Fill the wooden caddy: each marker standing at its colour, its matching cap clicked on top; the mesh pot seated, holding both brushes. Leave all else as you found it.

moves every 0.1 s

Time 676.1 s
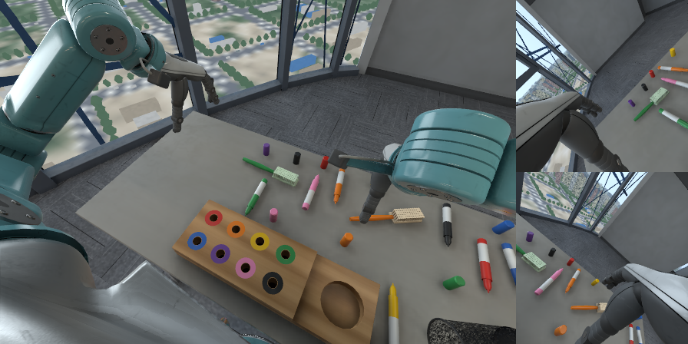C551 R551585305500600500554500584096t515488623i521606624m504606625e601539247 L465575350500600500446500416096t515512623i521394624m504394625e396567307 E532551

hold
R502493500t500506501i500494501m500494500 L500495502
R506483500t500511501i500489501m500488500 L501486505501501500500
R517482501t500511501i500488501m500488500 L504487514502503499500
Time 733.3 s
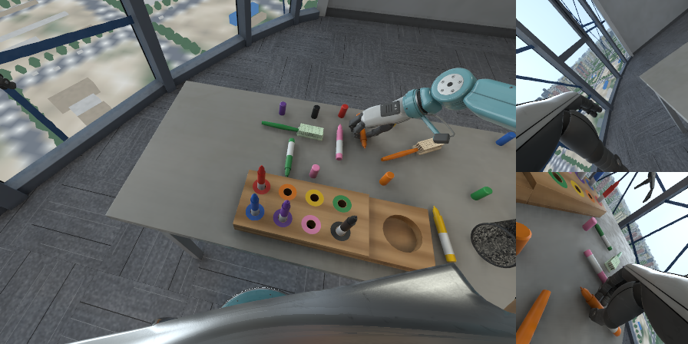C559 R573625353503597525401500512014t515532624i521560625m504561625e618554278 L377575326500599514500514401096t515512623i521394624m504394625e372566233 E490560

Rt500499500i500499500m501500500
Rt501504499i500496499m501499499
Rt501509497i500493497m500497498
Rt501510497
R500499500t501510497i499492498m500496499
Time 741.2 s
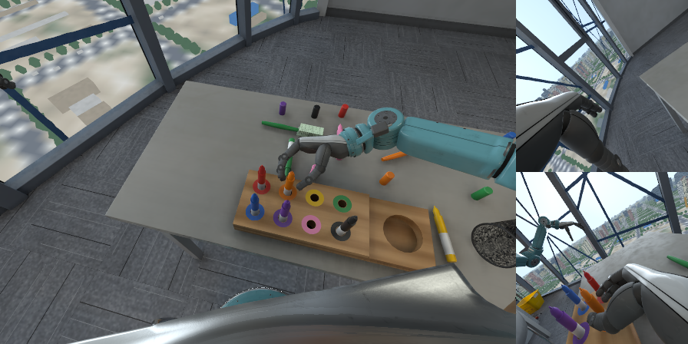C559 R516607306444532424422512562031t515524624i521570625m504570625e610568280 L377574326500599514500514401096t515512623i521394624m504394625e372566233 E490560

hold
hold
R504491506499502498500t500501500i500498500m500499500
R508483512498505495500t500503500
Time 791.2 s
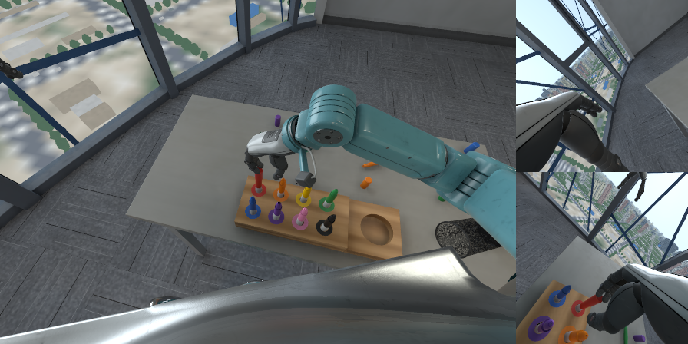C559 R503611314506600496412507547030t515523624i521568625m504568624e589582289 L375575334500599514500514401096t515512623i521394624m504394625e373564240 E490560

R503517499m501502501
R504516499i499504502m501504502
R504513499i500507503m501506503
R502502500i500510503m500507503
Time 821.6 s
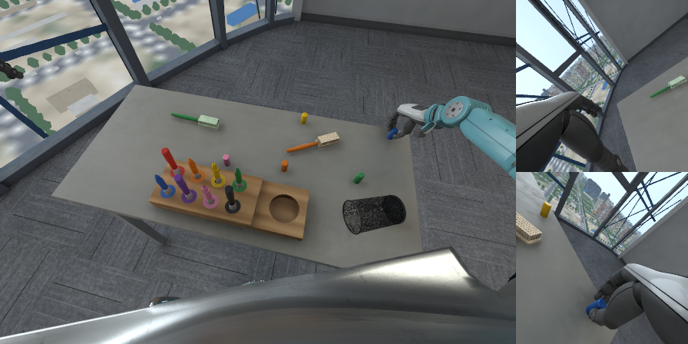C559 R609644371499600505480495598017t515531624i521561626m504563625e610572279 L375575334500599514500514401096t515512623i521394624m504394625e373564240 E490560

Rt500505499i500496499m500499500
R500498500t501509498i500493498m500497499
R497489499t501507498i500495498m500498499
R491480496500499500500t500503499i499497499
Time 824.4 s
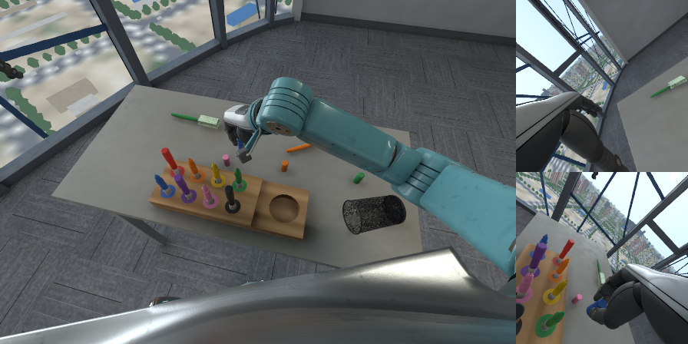C559 R485608331497600504435495576013t515532624i521559625m504562625e569585294 L375575334500599514500514401096t515512623i521394624m504394625e373564240 E490560

R449487484500494501500t500506499i499496499m500498499
R449488484500494501500
R449488483500494500500t500504499i500497499
R449488483500494500500t500503499i500498499
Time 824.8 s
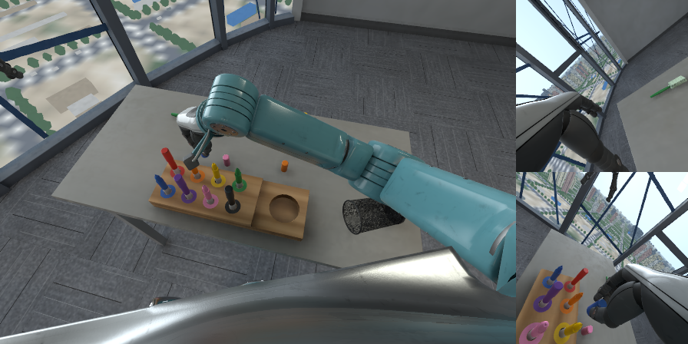C559 R463603324497600503429495570012t515533624i521558625m504562625e549583297 L375575334500599514500514401096t515512623i521394624m504394625e373564240 E490560

R448487483500494501500e458481506
R450490484500494501500t500502500i500499500m501499500e463470512
R455501486500495500500t500504499i500498500e470469512
R462513488500496500500e476474508
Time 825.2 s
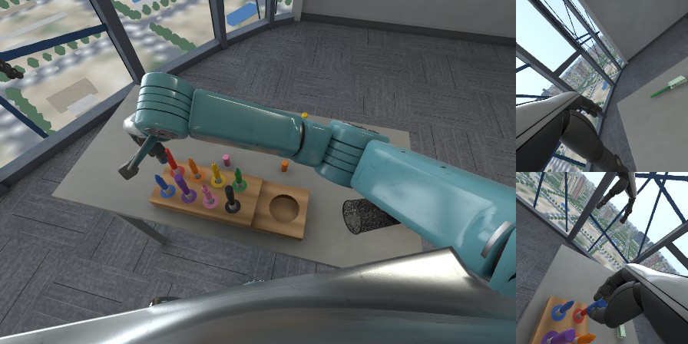C559 R442600317497600503423495564013t515532624i521559626m504562625e533573300 L375575334500599514500514401096t515512623i521394624m504394625e373564240 E490560

R477520493500497501500t500503499e488484505
R491521498i500499499e499493503
R500515500t500501500e503498502
R501506500
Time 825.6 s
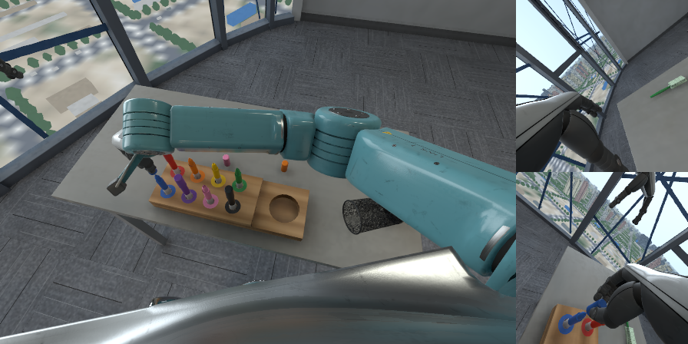C559 R436608315496600503422495562013t515532624i521559625m504562625e530568302 L375575334500599514500514401096t515512623i521394624m504394625e373564240 E490560

Rt500503500
Rt500504499
R500501500
R500503499501500499500t500502499
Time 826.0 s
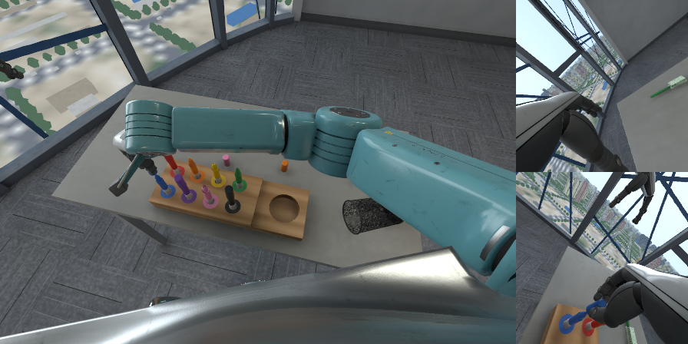C559 R436608315496600503422495562013t515532624i522559625m504562625e530568302 L375575335500599514500514401096t515512623i521394624m504394625e373564240 E490560

R500506498501500498500e498496502
R500509499501500498500t500503499e499495503
R500510500t500504499i499498500e500496502
R500511500e501498501
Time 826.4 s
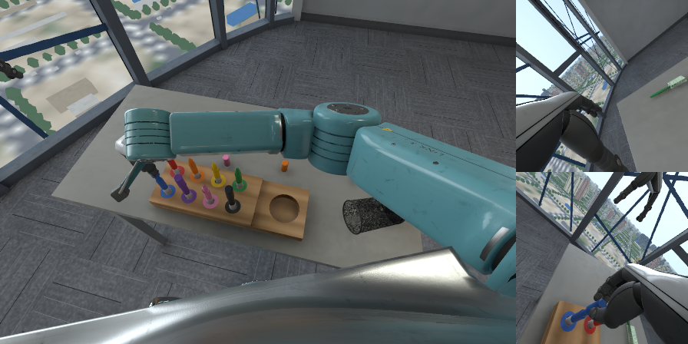C559 R436611315498600505421496562013t515532624i521559625m504562625e530567302 L375575334500599514500514401096t515512623i521394624m504394625e373564240 E490560

R500511500e501498501
R501511500i500498499e501498501
R500509500t500503499e501497501
R500506500t500501500i500499500m500499500
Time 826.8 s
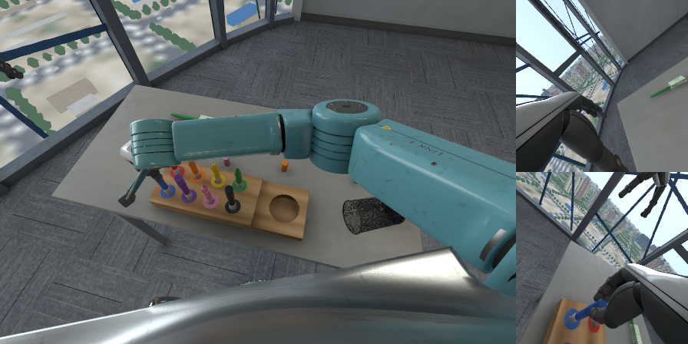C559 R436616315498600505422496562013t515532624i521559625m504562625e530566303 L375575334500599514500514401096t515512623i521394624m504394625e373564240 E490560

Rt500499500i500501500m500501500
R500501500t500499500i500502500m500502500
Rt500498500i500503500m500502500
Rt500497500i500503500m500503500
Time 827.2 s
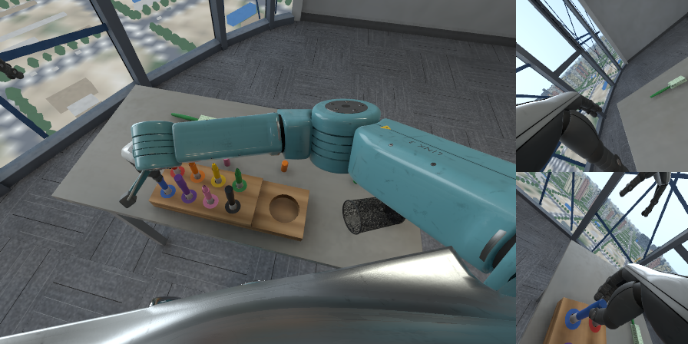C559 R436617315498600504422496562017t515531624i521561625m504564626e529566303 L375575335500599514500514401096t515512623i521394624m504394625e373564240 E490560

Rt500494500i500508500m500505500
Rt500494500i500509500m500506500
hold
Ri500503500
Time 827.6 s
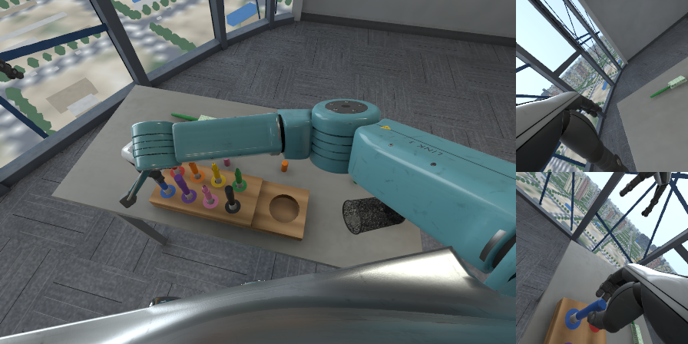C559 R436617315498600504422496562030t515525624i521570625m504570626e530566303 L375575335500599514500514401096t515512623i521394624m504394625e373564240 E490560

R500498500
R500487500t500499500
R501477500
R504479497497500498500
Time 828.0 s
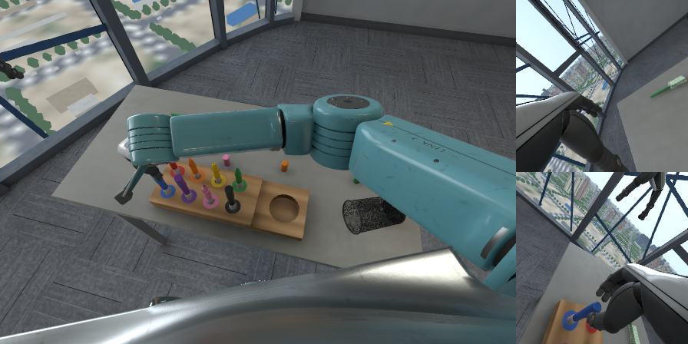C559 R436612315498600504421496562032t515524624i521570625m504570626e530564304 L375575335500599514500514401096t515512623i521394624m504394625e373564240 E490560

R507487495494500495500
R509496494493500494500e499490505
R509502495494500494500e499490505
R506506497496500496500e499492503
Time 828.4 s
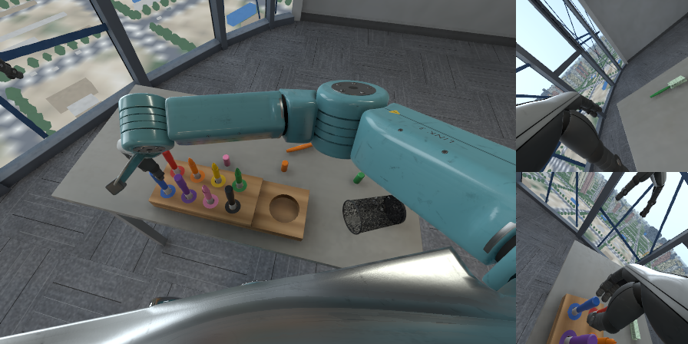C559 R440609312505600496422507562032t515524624i521570625m504570626e530560306 L375575334500599514500514401096t515512623i521394624m504394625e373564240 E490560

R502507499e499496501
R500509499e500500499
R501511499
R502514499
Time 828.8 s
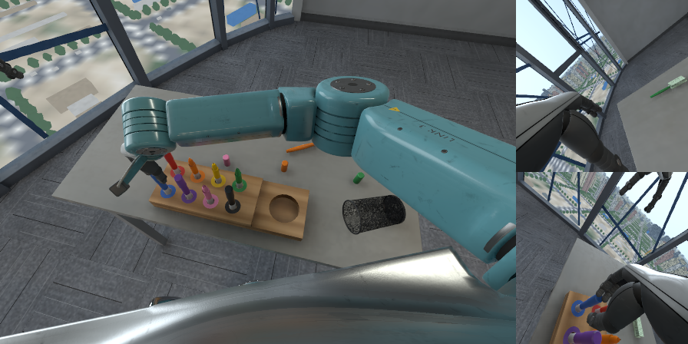C559 R440612312506600495421508561030t515524624i521569625m504569625e530559306 L375575335500599514500514401096t515512623i521394624m504394625e373564240 E490560

R503517499
R503517500
R504514500i500505502m499505502
R503503501i500507502m499507502
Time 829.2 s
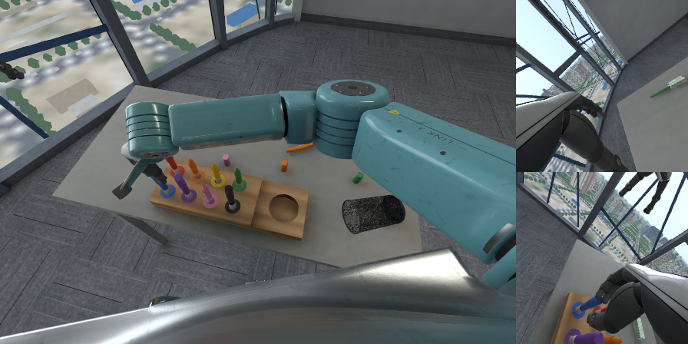C559 R439612312504600496421506561027t515524624i521566624m504566623e530560306 L375575335500599514500514401096t515512623i521394624m504394625e372564240 E490560

R502492502i500508503m499508503
R500491502m500506502
Ri500501500m501500500
Ri500497499m501498499
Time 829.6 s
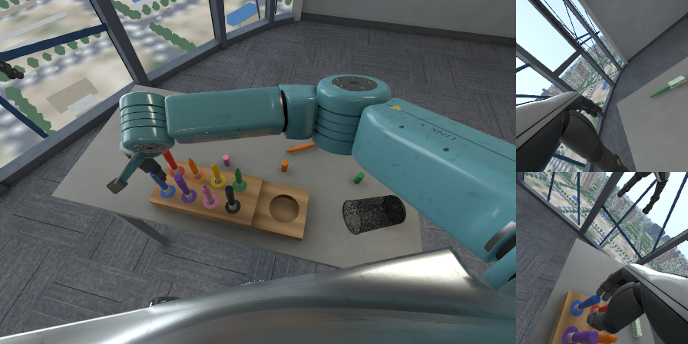C559 R440609312507600494422509562035t515523624i521573626m504573626e530559306 L375575335500599514500514401096t515512623i521394624m504394625e373564240 E490560

R500499500m500497499
R501498501t500497500i500501500m500501500
R505490503501501500500
R511483508501503500500
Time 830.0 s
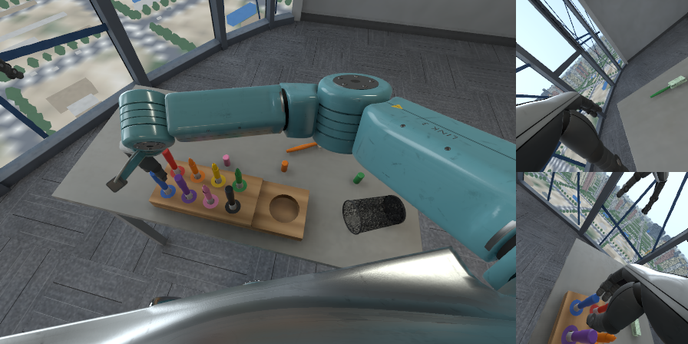C559 R441608313507600495422508562036t515521624i521572626m504572625e530558307 L375575335500599514500514401096t515512623i521394624m504394625e373564240 E490560

R524490519501506500500
R536503529501508501500e534500511
R543512534501508501500e541504510
R544513534501509501500e541505507
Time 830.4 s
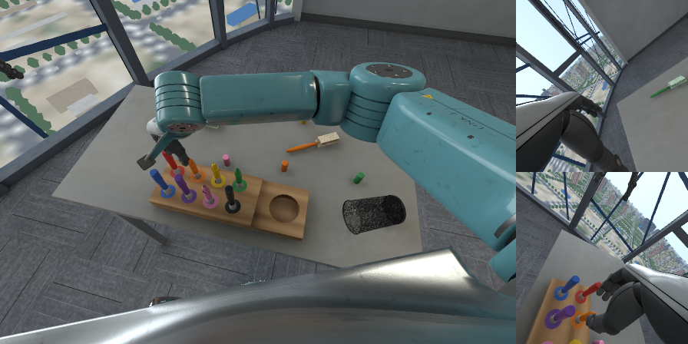C559 R454607323505600496429506570038t515521624i521573626m504573626e543557311 L375575334500599514500514401096t515512623i521394624m504394625e373564240 E490560

R544514534501509501500e540506503
R544513534502509501500e538505501
R544513534502509501500e536504499
R544513534501509500500e534503497
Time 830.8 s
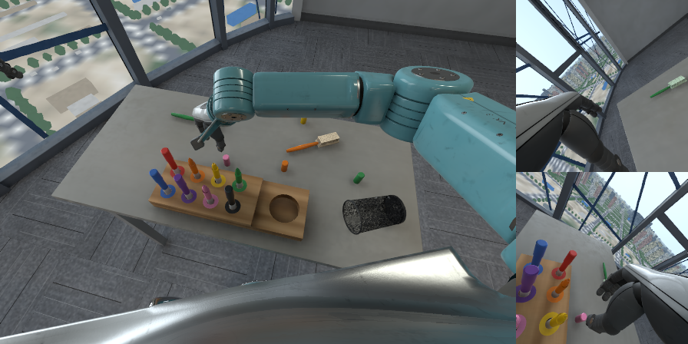C559 R473612338503600498438504579038t515521624i521573626m504573626e560559311 L375575334500599514500514401096t515512623i521394624m504394625e373564240 E490560

R544513534501509500500e532502496
R544513534502509501500e530502495
R544513535502509501500
R543513535502509501500
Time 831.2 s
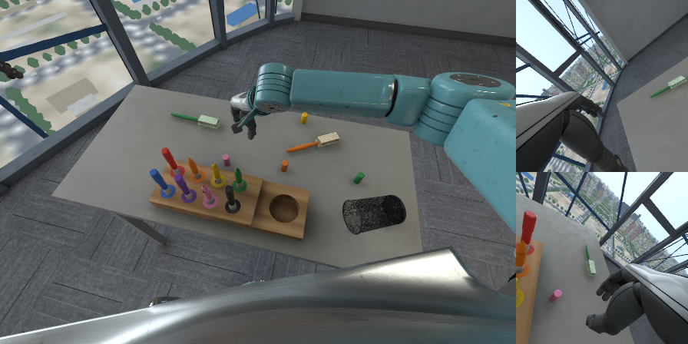C559 R492618353502600499449501586038t515520624i521573626m504573626e573560309 L375575334500599514500514401096t515512623i521394624m504394625e373564240 E490560

R543513534502509501500
R544513534502509501500
R544513534502509501500e516499495
R544513534502509501500
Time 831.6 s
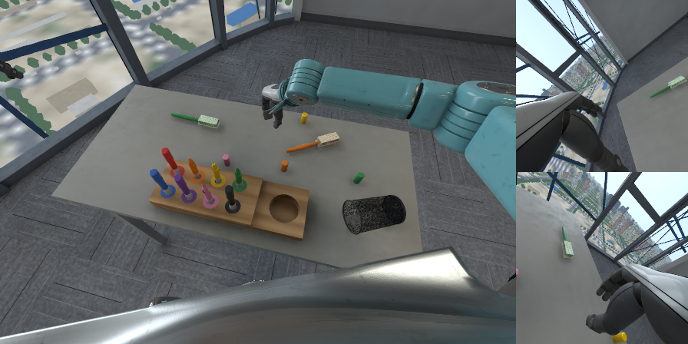C559 R510624367500600502461498592038t515520624i521573626m504573626e581561306 L375575334500599514500514401096t515512623i521394624m504394625e373564240 E490560

R544513534502509501500
R543513534501509501500
R542512533501509500500
R539512530502508500500
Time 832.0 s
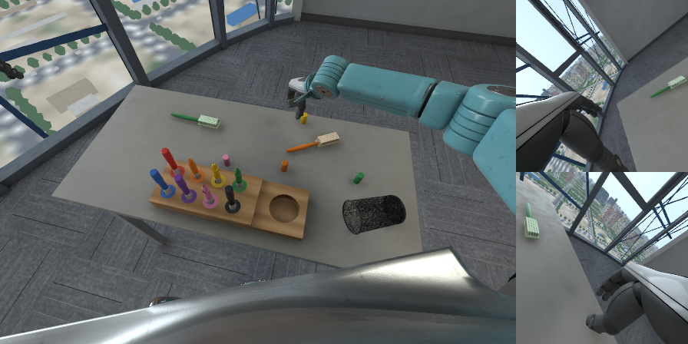C559 R529629382499600503474497596038t515520624i521573626m504573626e584562305 L375575334500599514500514401096t515512623i521394624m504394625e373564240 E490560

R528514522502506501500
R517515513
R507510505501501500500
hold
